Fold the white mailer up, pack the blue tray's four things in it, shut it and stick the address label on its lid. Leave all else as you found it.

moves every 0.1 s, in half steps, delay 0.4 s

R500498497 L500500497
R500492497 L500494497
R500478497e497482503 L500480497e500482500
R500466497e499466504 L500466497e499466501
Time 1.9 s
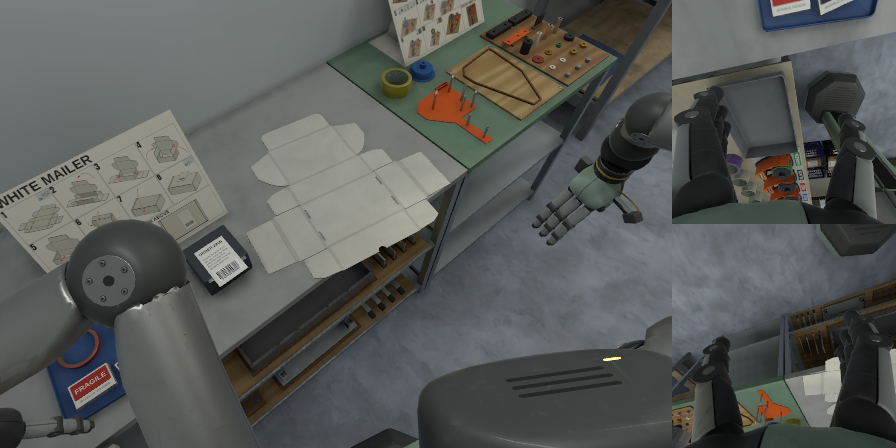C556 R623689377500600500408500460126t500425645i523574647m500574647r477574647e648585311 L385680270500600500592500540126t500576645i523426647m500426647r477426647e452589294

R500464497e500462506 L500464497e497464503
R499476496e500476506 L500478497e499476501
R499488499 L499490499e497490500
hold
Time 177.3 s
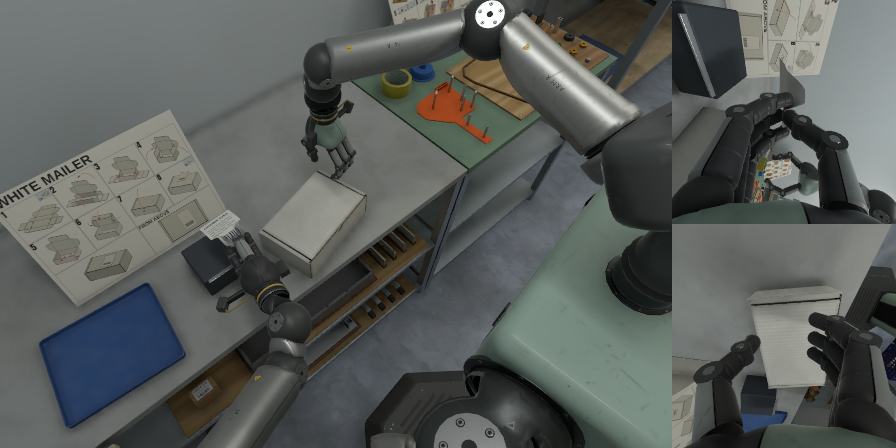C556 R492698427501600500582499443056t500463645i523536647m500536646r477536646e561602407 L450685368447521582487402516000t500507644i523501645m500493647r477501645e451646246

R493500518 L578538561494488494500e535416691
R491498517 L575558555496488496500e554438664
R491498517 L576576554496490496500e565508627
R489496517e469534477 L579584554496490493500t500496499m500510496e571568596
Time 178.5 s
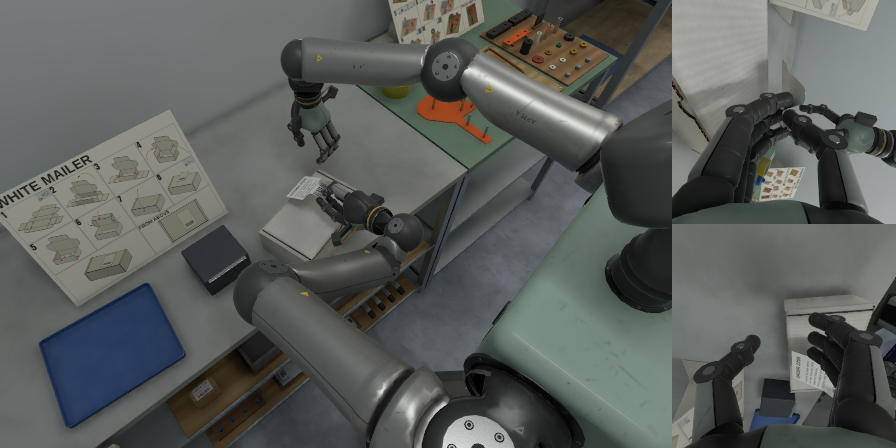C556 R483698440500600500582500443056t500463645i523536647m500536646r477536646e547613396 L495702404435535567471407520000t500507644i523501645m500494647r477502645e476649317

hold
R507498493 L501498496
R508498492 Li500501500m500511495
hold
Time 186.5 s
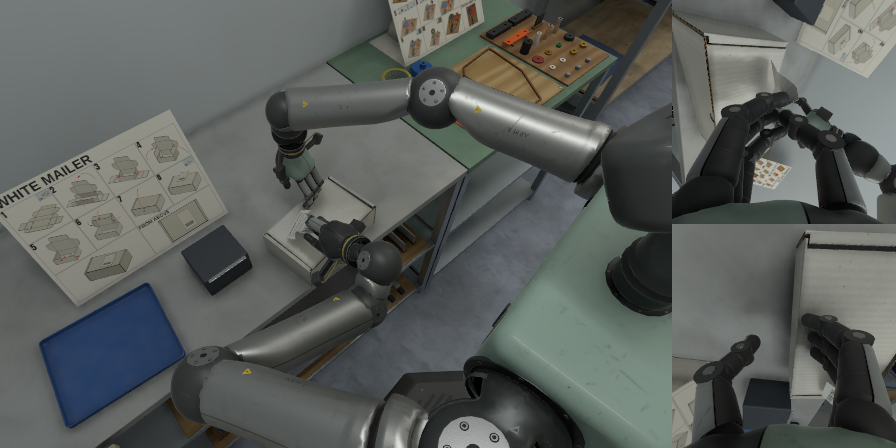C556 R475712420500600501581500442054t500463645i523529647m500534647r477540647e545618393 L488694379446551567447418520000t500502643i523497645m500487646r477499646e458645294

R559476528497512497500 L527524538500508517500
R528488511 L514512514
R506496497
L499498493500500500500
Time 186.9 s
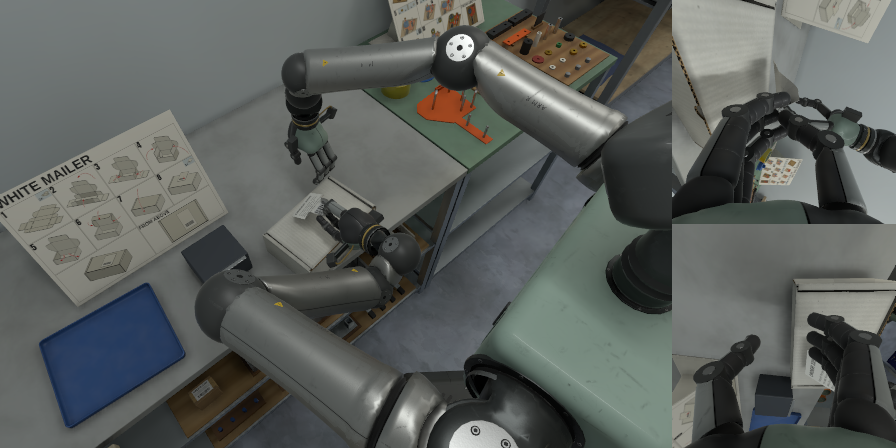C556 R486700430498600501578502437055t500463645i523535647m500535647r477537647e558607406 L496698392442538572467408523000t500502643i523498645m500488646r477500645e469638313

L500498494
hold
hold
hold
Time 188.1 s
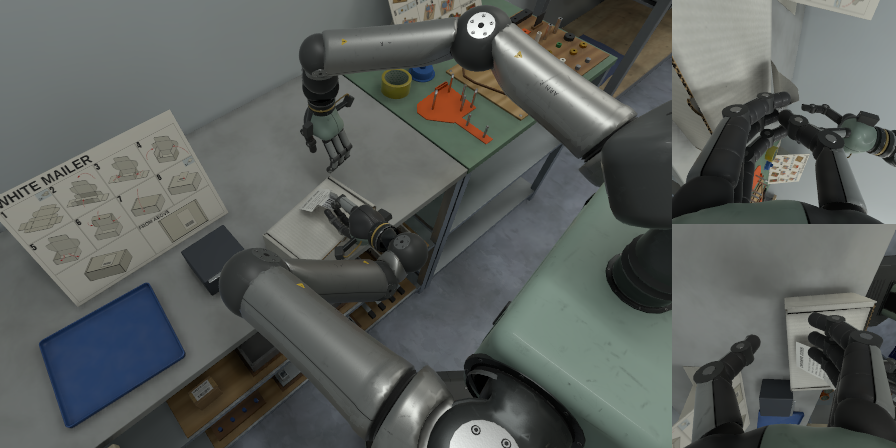C556 R491698433500600500575500434056t500463645i523536647m500536646r477537647e560606408 L499701395442536573473407524000t500502643i523498645m500488646r477500644e471638315

R445530425503500500500 L506522483m500506498
R451534431 L504524487
R472548452503500503500 L507524490
R493560476 L510524493
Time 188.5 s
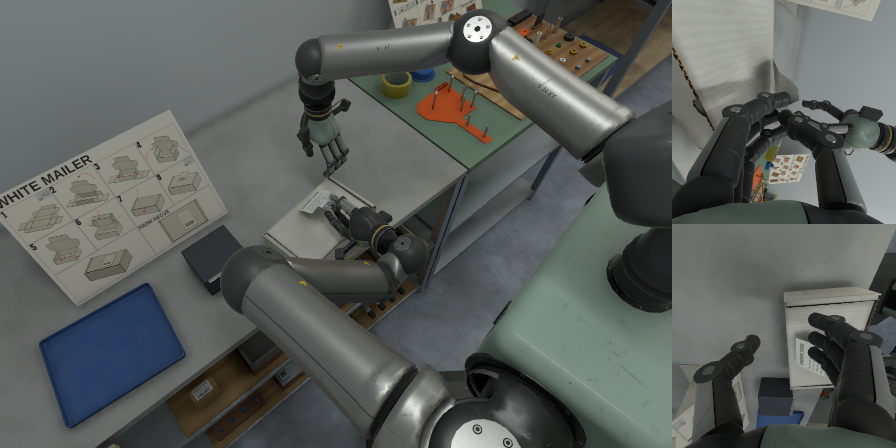C556 R486701426500600500575500434056t500463645i523536647m500536646r477537647e556609405 L499703394442535573473407524000t500502643i523498645m500488646r477500644e473637317

R506552492501500504500 L507514496
R506536497 L504504499
R504518499
Rr500499500
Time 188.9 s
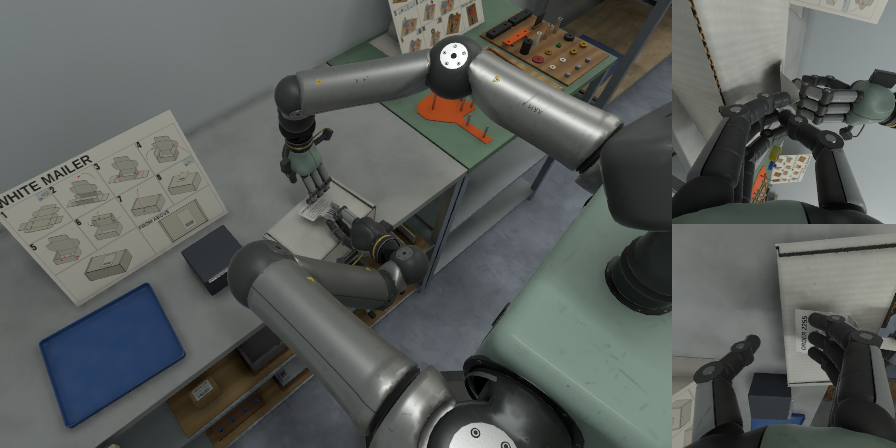C556 R479712416499600502575502434056t500463645i523536647m500536646r477537647e550616400 L500709392442535573473407523000t500502643i523498645m500488646r477500644e475638319

hold
Li500501500
hold
Ri500501501 Lt500496498
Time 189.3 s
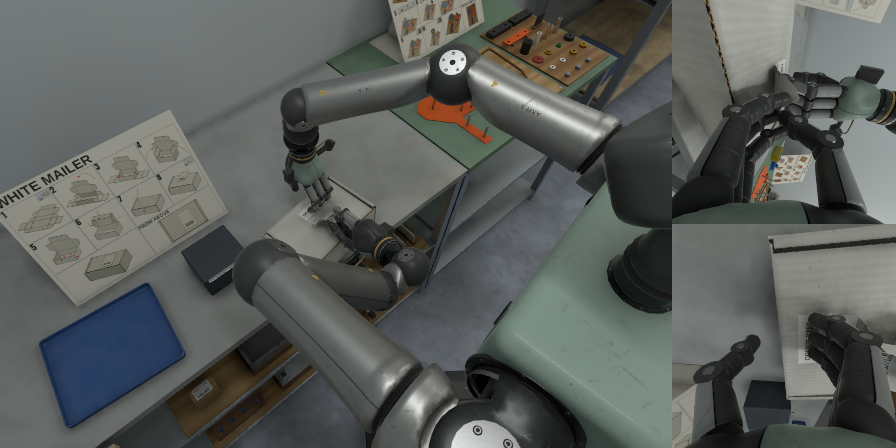C556 R479716416498600502575503434056t500463645i523535646m500536646r477536647e550618401 L501709392442535573473407523000t500502643i523498645m500488646r477500644e475639319

Rm500500501 Lr500501500
Ri500502501 L499498499
hold
hold
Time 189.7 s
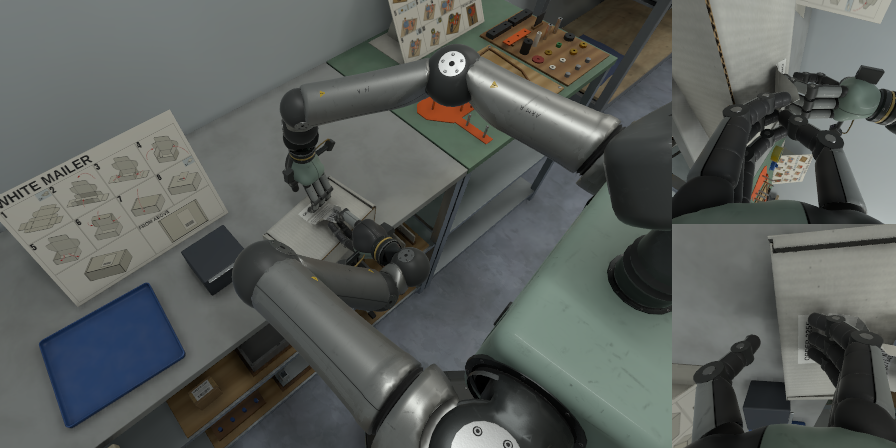C556 R479716416498600501575502434056t500463645i523535646m500536646r477536646e550618400 L501709392442535573473407524000t500502643i523499645m500488646r477500644e475639319

hold
R501516499 Lt500498499m500503499
R501522499 Lt500501500m500501500
R501524499i500502501 Li500499500m500499500r500499500
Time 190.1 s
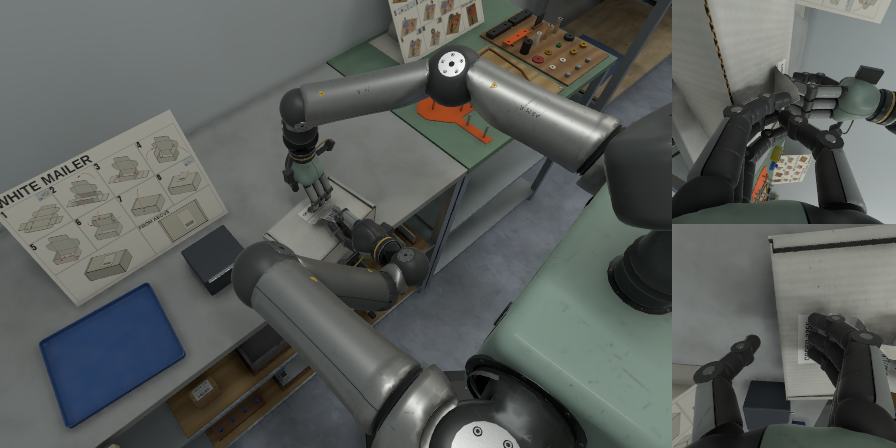C556 R479716416498600502575502434056t500463645i523535646m500536647r477536647e550618400 L500709392442535573473407523000t500502643i523499645m500488646r477501644e475639319

R501524499501500501500i500503501 L499500499t500501500
L499500499t500501500i500498500m500499500r500498500
Lt500502500i500498500m500498500r500498500
Lt500506500i500494500m500494499r500494500
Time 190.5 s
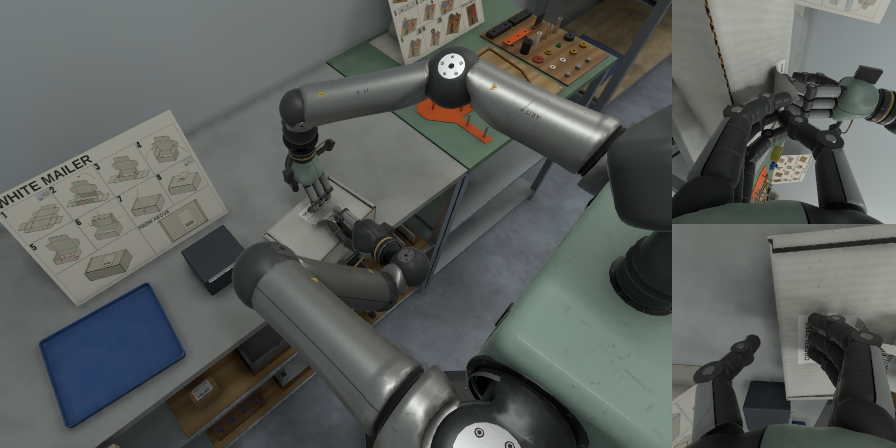C556 R479716416499600501575502434056t500463645i523535646m500536646r477536646e549619399 L501709392442535573473407523000t500503643i523499645m500487647r477501644e475639319

Ri500504501 Lt500512501i500489501m500489500r500488502
Rr500500501 Lt500515502i500486502m500485500r500484502
Lt500513502i500488502m500486500r500486502
Ri500504502 Lt500509501i500492501m500489499r500487501
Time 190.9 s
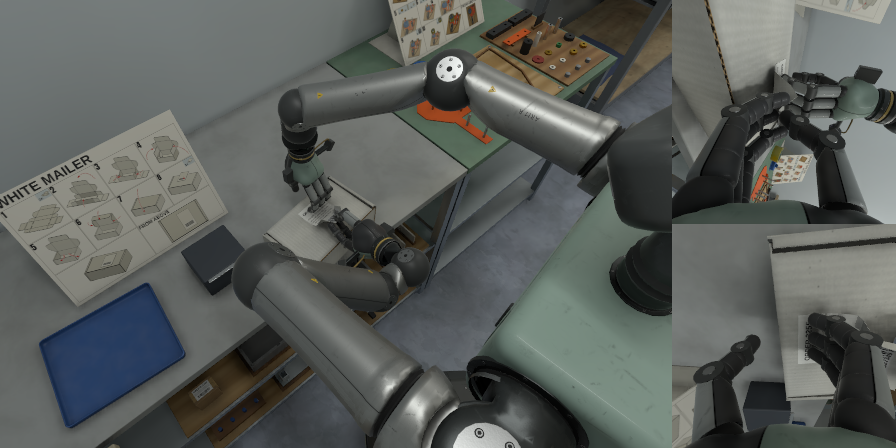C556 R479716416499600501575501434056t500463645i523535646m500536646r477536646e549619399 L501709392442535573473407523003t500505643i523496645m500485646r477498644e475639319

Li500496500r500490501
Rm500501502 Lm500496500r500492501
Ri500505502 L504500496m500498500
L507500493
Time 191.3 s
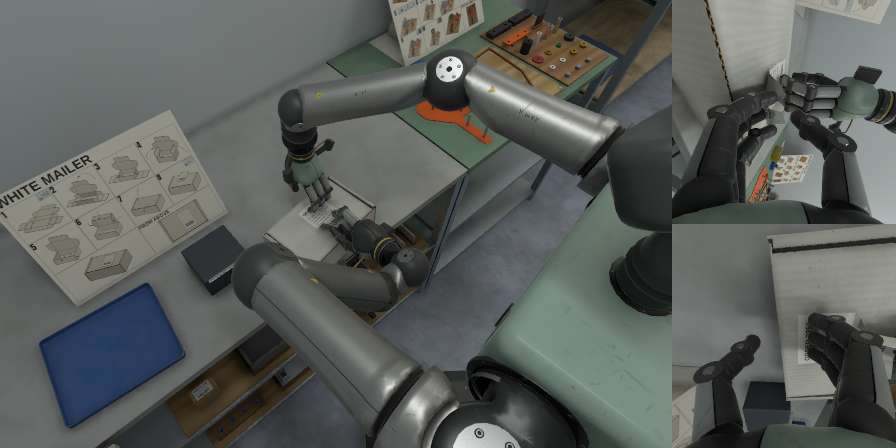C556 R479716416499600501575501434056t500463645i523535646m500536646r477536646e549619399 L500709392442535573473407523032t500519645i523482647m500470646r477482646e475639319

L510498490m500501500r500498500
Rm500500501 L511498489m500502500
L513496490m500505499r500503500e500496500
Ri500504501 L514496489m500506499r500504500e496498496
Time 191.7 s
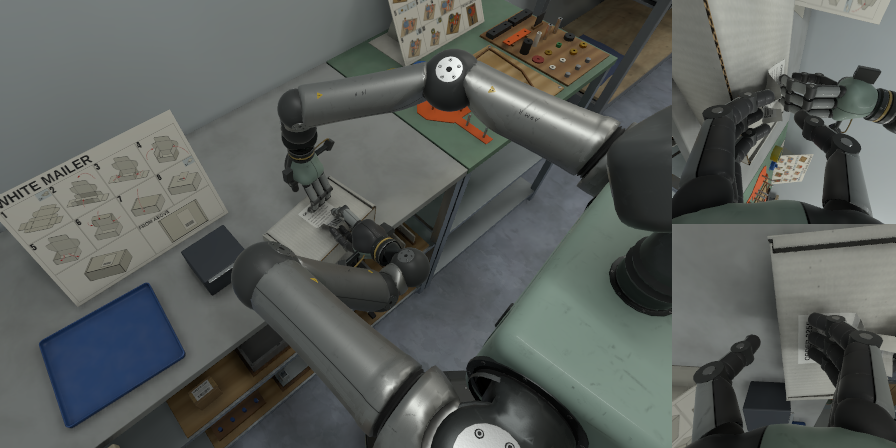C556 R479716416499600501575501434056t500463645i523536647m500537647r477537647e549619399 L501709391442535573473407523037t500521645i523480647m500467647r477476647e475638319

Rm500499501 L511494489m500505500r500504500e494496497
Rr500499500 L508498492m500504500r500503500e497500497
Rr500499500 L507498493m500504500e497500497
L507498493m500504500e497500497
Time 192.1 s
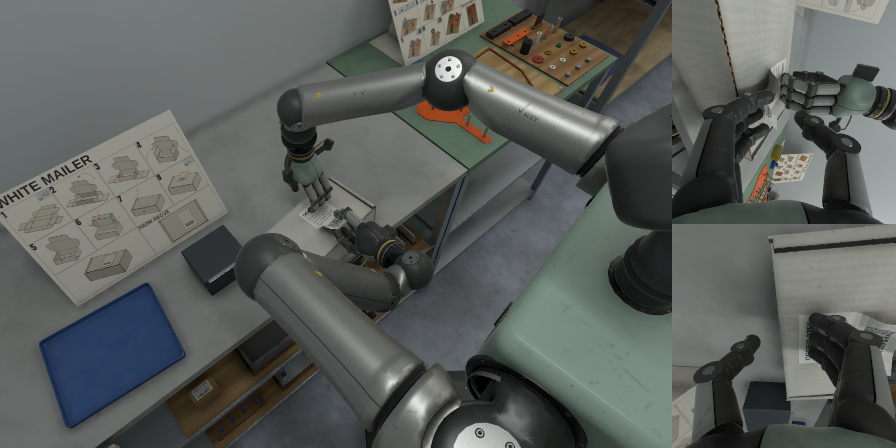C556 R479716416499600501575501434057t500463645i523536647m500537647r477537647e548619399 L503708389442535573473407523034t500521645i523480647m500470646r477477647e476636321

Lm500504500
Rm500499501 L501500499m500503500
Rr500498500 Lm500503500
Lm500503500
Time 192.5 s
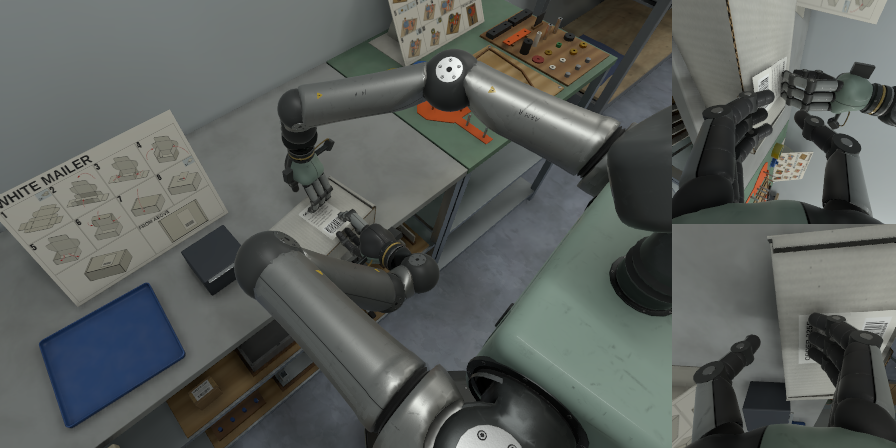C556 R479716416499600501575501434056t500463645i523536647m500537647r477537647e548619399 L505708388442535573473407523029t500521645i523480647m500474647r477480647e476635321

Ri500505501 Lm500503500
hold
hold
L500502503
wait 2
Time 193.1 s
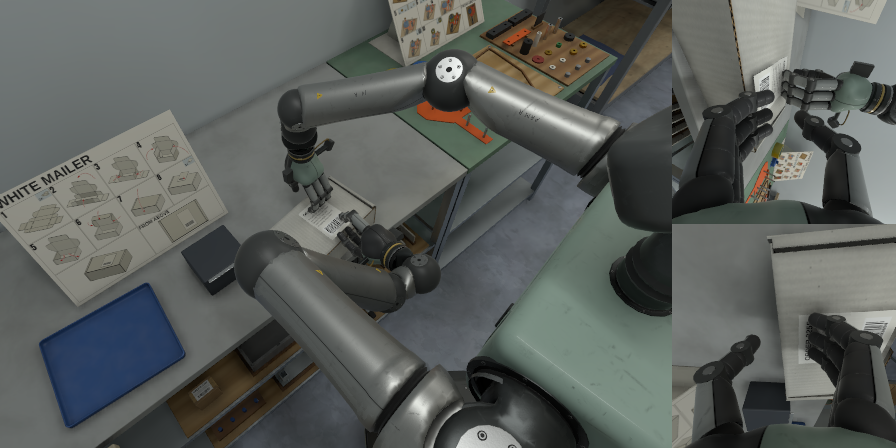C556 R479716416499600501575501434056t500463645i523536646m500536647r477536647e548619399 L505708387442535573473407523024t500521645i523480647m500480647r477480647e476635321

Rm500499501
hold
R503514497 L493494487499500496500
R507492493506500506500 L476482453499498482500e439486442
R517478483510500510500m500499501 L463472429497496472500e411488402
R531476469516500518500i500502500r500500501e576480568 L465468425497496472500e414498385
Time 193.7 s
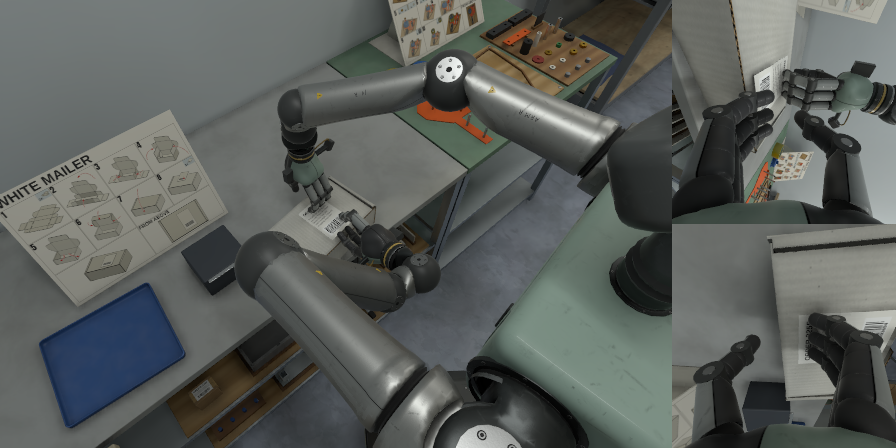C556 R479716416499600501575501434056t500463645i523536646m500536647r477536647e548619399 L505708388442535573473407523024t500521645i523480647m500480647r477480647e476635321

R545480458518500524500i500497499m500500499r500501500e585500574 L469470429500498475500e420508371
R540492466514500520500i500496499m500501499e558512547 L476476439500498477500
R520508483 L477480449499498479500
R503520494 L477484455499498482500
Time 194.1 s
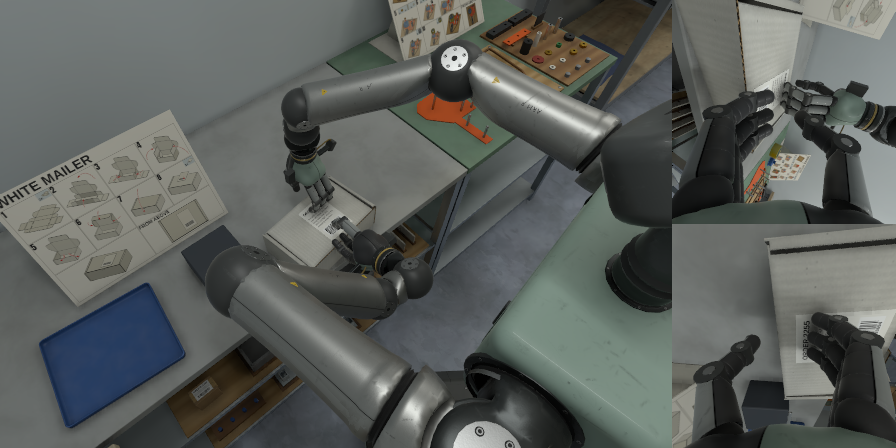C556 R481714414495600505575507435055t500463645i523540647m500535647r477535647e558615408 L499704378446545571459412525024t500521645i523480647m500480647r477480647e461633304

R500520497 L476488456499498484500
R503512497 L484492473
R506506497 L496496490501500499500
R508494494 L503498503
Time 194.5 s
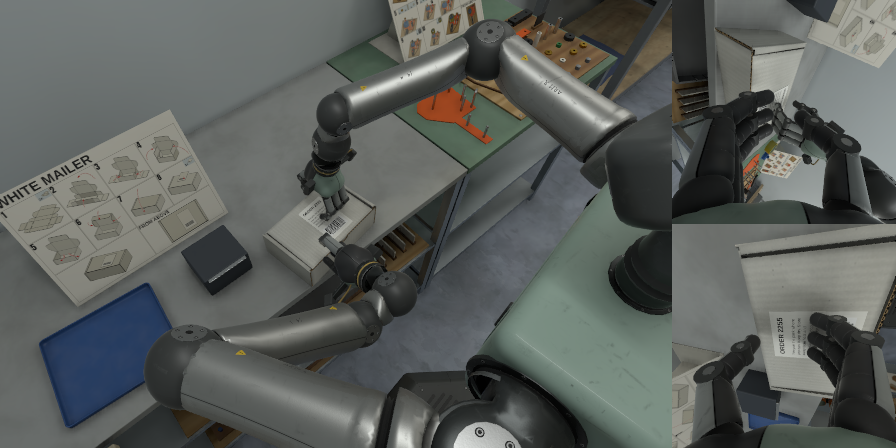C556 R487713409484598513573521435056t500463645i523537647m500536647r477536647e566617414 L494699365454554570444421525024t500521645i523480647m500480647r477480647e451642276

R518482487
R535480470501500501500r500501500
R548492458
R537514469
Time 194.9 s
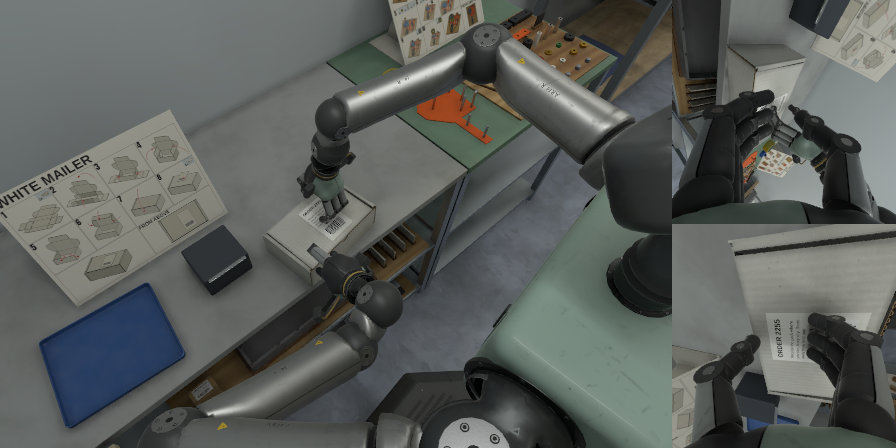C556 R487715408485598513574520436055t500463645i523535646m500535646r477535646e566617414 L491697360457557570440424525024t500521645i523480647m500480647r477480647e451649265

R516526487
R504522499 L504502499
hold
R501510501
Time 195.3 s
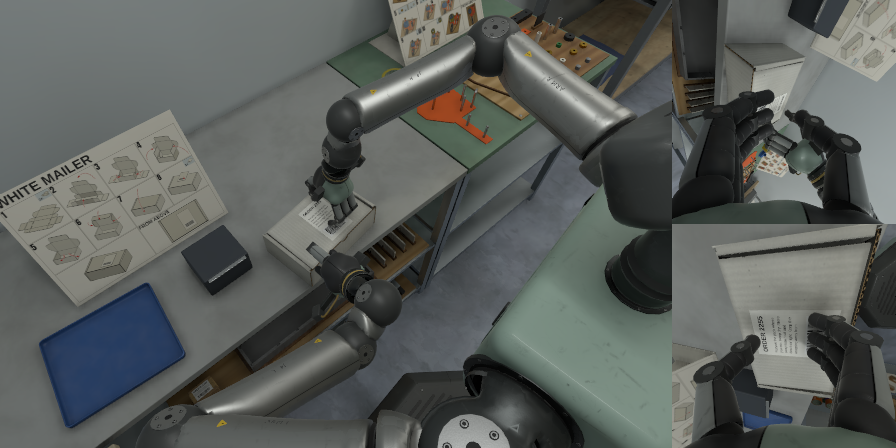C556 R494713402484598514574521436056t500463645i523536646m500536646r477536647e570616417 L490697360456557570440424525024t500521645i523480647m500480647r477480647e451649265

hold
Rm500501501
Ri500502501r500501501
hold
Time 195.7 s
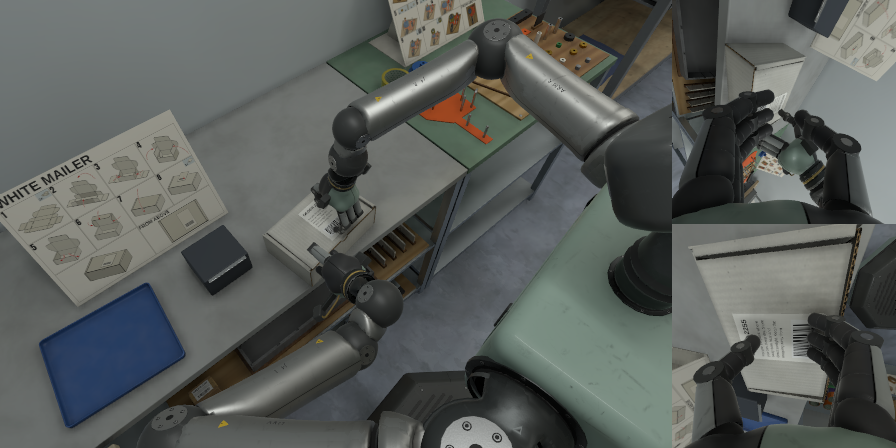C556 R495715401484598513574521436055t500463645i523535646m500535646r477535646e570617417 L491698360456557570440424525024t500521645i523480647m500480647r477480647e451649265

Rm500502501
L506500497
Ri500503501m500502501r500502501
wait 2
Rm500502501
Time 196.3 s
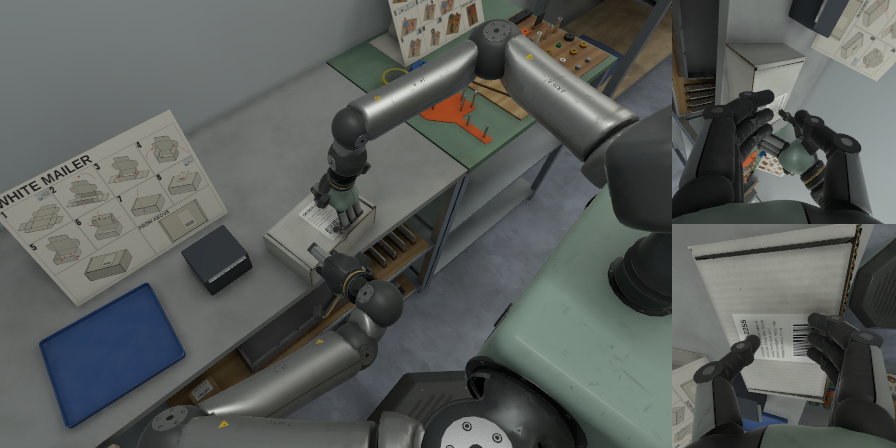C556 R495715401485598513574520436055t500463645i523535646m500535646r477535646e570617417 L491698360456557570440424525024t500521645i523480647m500480647r477480647e451648266

Ri500503501 L504500499e504520479
Le509530463
L503500497e510532462
Rm500502501 L504500499e510534467
L504500499e513536470
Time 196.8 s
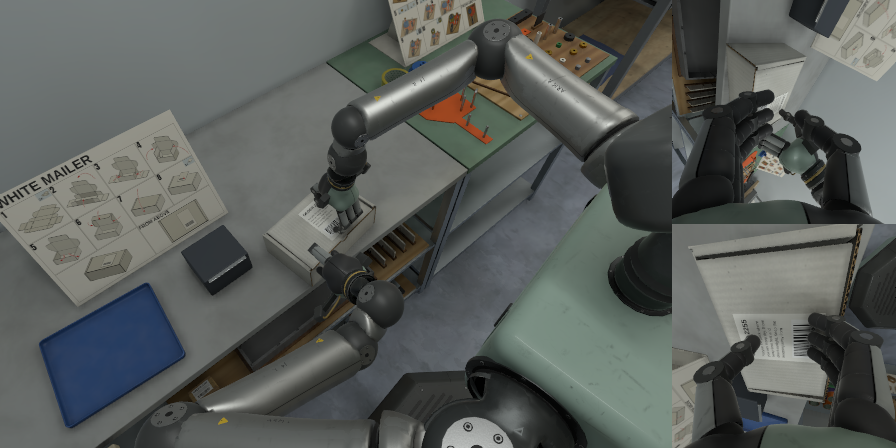C556 R495715401485598513574520436056t500463645i523535646m500536646r477536647e570617417 L491698360456557570440424525024t500521645i523480647m500480647r477480647e451649265

Le514534472
Le514532475
Ri500503501 L503500500e516534479
L503500500501500499500e516534482
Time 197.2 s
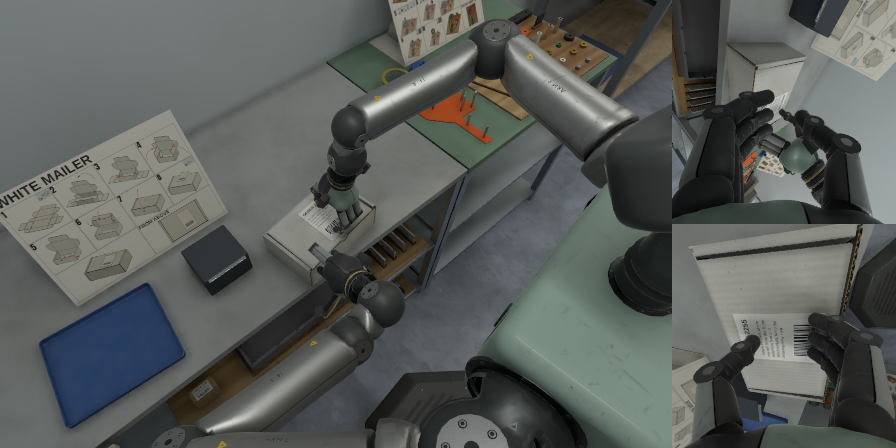C556 R495715401485598513574520436056t500463645i523536646m500536647r477536647e570617417 L491698360456557570440424525024t500521645i523480647m500480647r477480647e453655258

L503500500e517534483
R506496503t500497500i500507501m500505501r500505500 L493500496500502500500t500503500i500497500m500497500r500498500e518530470
R510464507t500494500i500511501m500510501r500509500 L476498487500508500500t500506500i500494500m500494500r500494500e524526434
R523438520t500490500i500514500m500512500r500511500 L462494479501514499500t500509500i500491500m500491500r500491500e537536404
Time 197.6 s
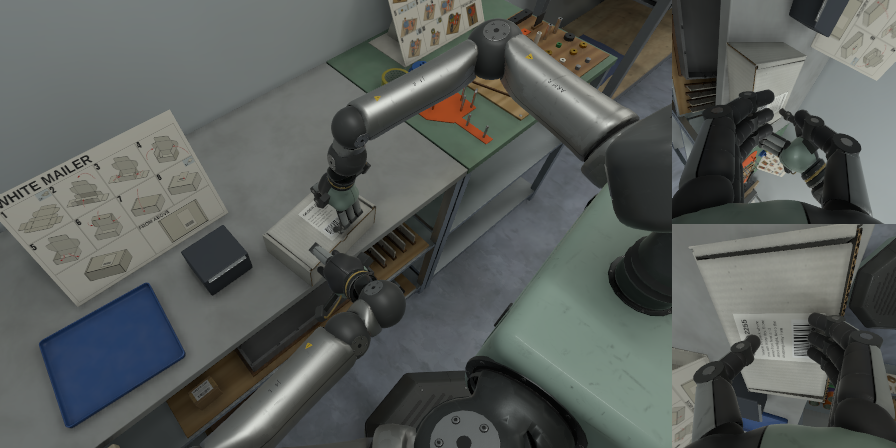C556 R495715401485598513574520436056t500463645i523536647m500536647r477536647e570617417 L491697360456557570440424524024t500521645i523480647m500480647r477480647e456662253

R545436537t500489500i500509499m500510499r500510500 L456490470501514501500t500511500i500489500m500489500r500489500e537526407
R564450555t500490500r500507500 L453492467501514501500t500512500i500488500m500488500r500488500e517486421
R571464565 L456492476501514501500t500510500i500490500m500490500r500490500e496454436
R573468571 L453494479500512500500m500494500e492446446
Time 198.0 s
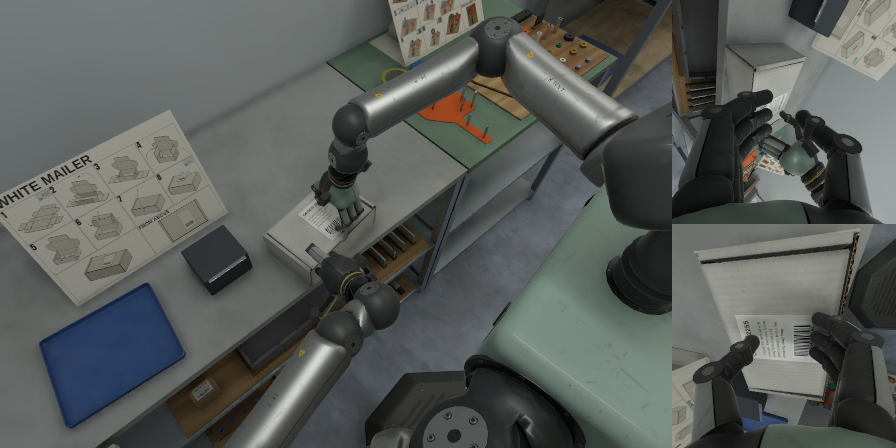C556 R496711403484598513574520436065t500459645i523543648m500542648r477542647e574613419 L487698359459557571440424527031t500525645i523476647m500476647r477476647e462669240

R573468571 L453494476500512500500
R573468568 L453494473500514500500
R575466567e579472506 L452494472500514500500
R559472554e558466499 L463494477500510500500
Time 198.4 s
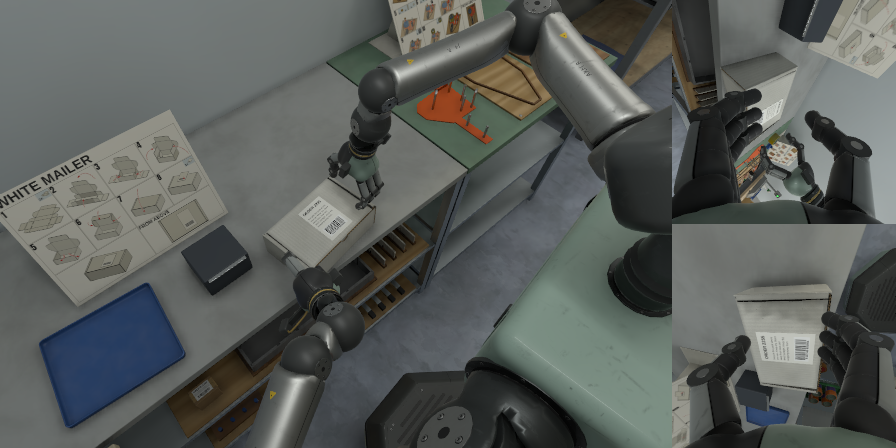C556 R510700415484598514574521436083t500449645i523550647m500550647r477550647e592608425 L477696352467557575444424533055t500537645i523464647m500464647r477464647e463662225

R528486525e524486499 L483496489500506500500
R507498504
hold
L501500499
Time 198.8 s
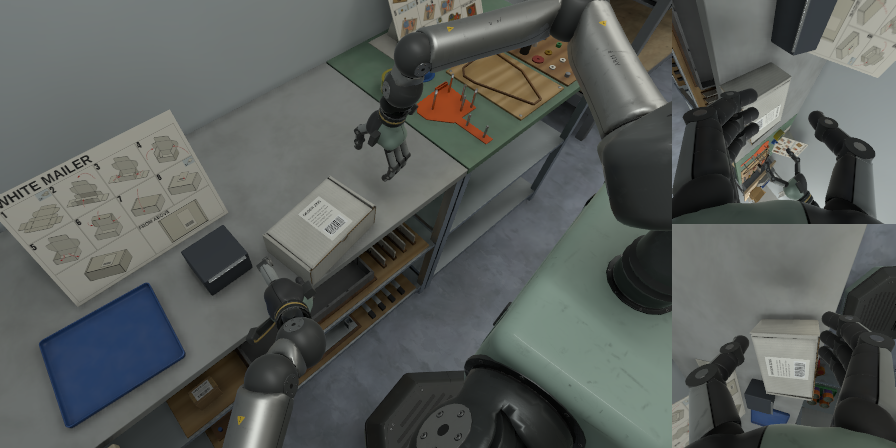C556 R526693431484598514574521436084t500448645i523550647m500550647r477550647e610603427 L467695346475557578447424539059t500539645i523462647m500462647r477462647e463651214

hold
hold
hold
R501498499
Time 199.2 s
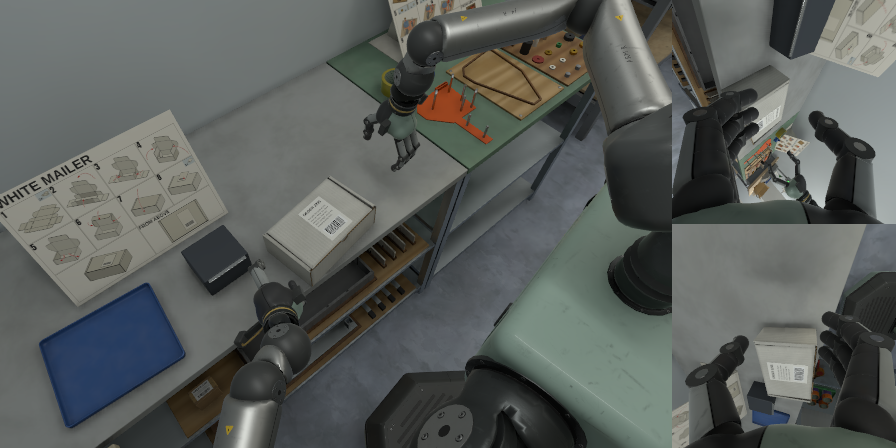C556 R527692433484598514574521436084t500448645i523550647m500550647r477550647e610603427 L465695346476557578448424540059t500539645i523462647m500462647r477462647e463650214

hold
hold
R501498499
hold
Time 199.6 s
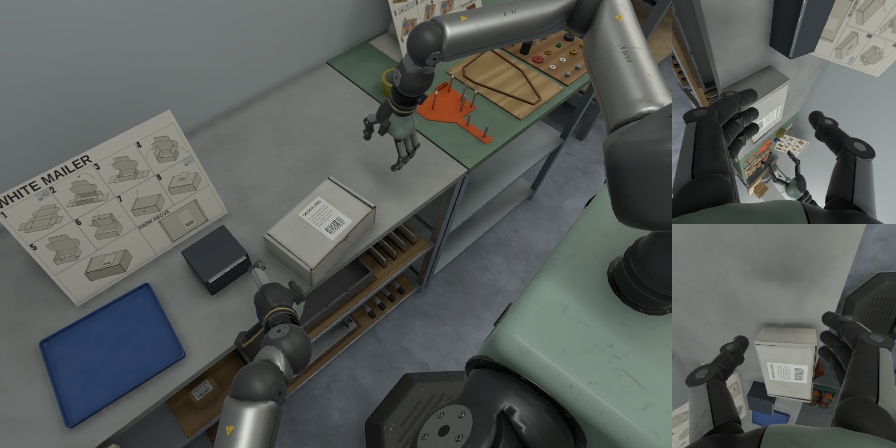C556 R528692432484598514574521436084t500448645i523550647m500550647r477550647e610603427 L466695346476557578448424540059t500539645i523462647m500462647r477462647e463650214

hold
hold
hold
hold
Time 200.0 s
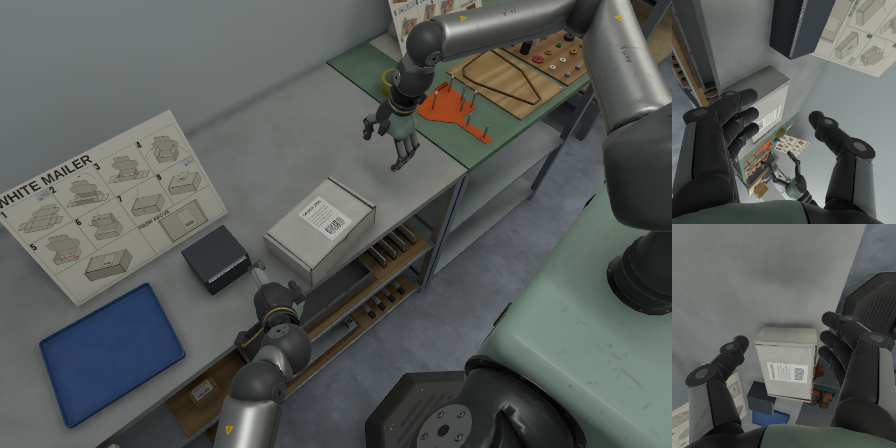C556 R527692432484598514574521436084t500448645i523550647m500550647r477550647e610603427 L465695346476557578448424540059t500539645i523462647m500462647r477462647e463650214

hold
hold
hold
hold
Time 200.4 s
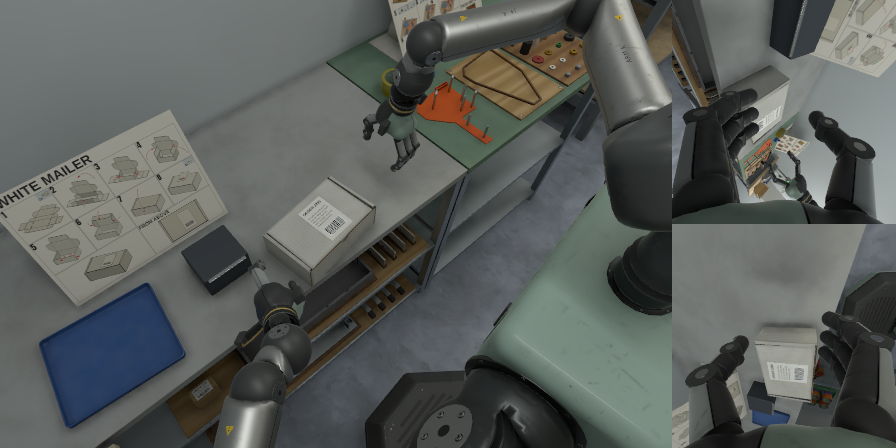C556 R527692432484598514574521436084t500448645i523550647m500550647r477550647e610603427 L465695346476557578448424540059t500539645i523462647m500462647r477462647e463650214

done
